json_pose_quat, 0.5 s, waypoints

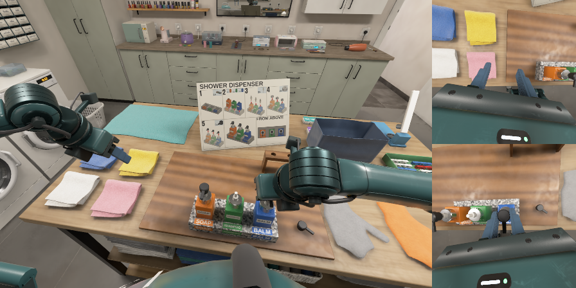R 383 -87 186, 41 7 -91, 17 -99 0, 24. L 407 324 239, 39 -9 -92, -20 -98 2, 55. Base. Camera 112 12 579, 74 11 -66, 14 -99 0
{"right": {"position": [0.383, -0.087, 0.186], "rotation": [0.020, -0.973, -0.082, -0.213], "gripper": 0.024}, "left": {"position": [0.407, 0.324, 0.239], "rotation": [0.028, 0.974, -0.094, 0.204], "gripper": 0.055}, "base": [0.000, 0.000, 0.000]}

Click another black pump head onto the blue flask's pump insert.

{"right": {"position": [0.383, -0.087, 0.170], "rotation": [0.015, -0.974, -0.083, -0.212], "gripper": 0.001}, "left": {"position": [0.408, 0.324, 0.238]}, "base": [-0.001, 0.000, 0.000]}
